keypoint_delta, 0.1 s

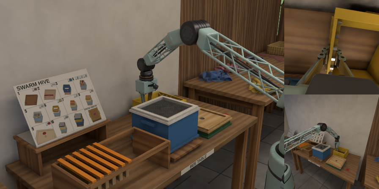R 24 836 1965, 1 100 1, 72 -2 70, 19. Base. Camera 874, 0 34 94, 100 1 0

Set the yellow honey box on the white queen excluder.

R499465496521500519493499493 B500500500
